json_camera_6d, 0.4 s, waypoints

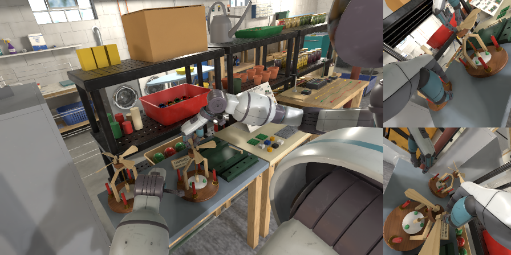R 4 82 1008, 3 75 66, -98 14 -11, 0, tips 21 45 153, 24 72 154, 8 56 78. L -135 269 869, -8 73 68, 9 68 -72, 16, tips 21 -33 153, 23 -84 155, 9 -54 93. Base. Camera 1546, -11 -88 -46
{"right": {"position": [0.004, 0.082, 1.008], "rotation": [0.173, 0.647, -0.743, -0.984, 0.137, -0.111], "gripper": 0.000, "thumb": [0.021, 0.045, 0.153], "index": [0.024, 0.072, 0.154], "middle": [0.008, 0.056, 0.078]}, "left": {"position": [-0.135, 0.269, 0.869], "rotation": [0.993, 0.001, 0.119, 0.086, 0.684, -0.725], "gripper": 0.016, "thumb": [0.021, -0.033, 0.153], "index": [0.023, -0.084, 0.155], "middle": [0.009, -0.054, 0.093]}, "base": [0.000, 0.000, 0.000]}

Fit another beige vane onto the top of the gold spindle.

{"right": {"position": [0.008, 0.081, 1.008], "rotation": [-0.135, 0.676, -0.725, -0.984, -0.008, 0.176], "gripper": 0.000, "thumb": [0.024, 0.056, 0.150], "index": [0.026, 0.062, 0.151], "middle": [0.008, 0.056, 0.078]}, "left": {"position": [-0.135, 0.269, 0.869], "rotation": [0.993, 0.001, 0.119, 0.086, 0.684, -0.725], "gripper": 0.016, "thumb": [0.022, -0.033, 0.153], "index": [0.023, -0.084, 0.155], "middle": [0.009, -0.054, 0.093]}, "base": [0.000, 0.000, 0.000]}
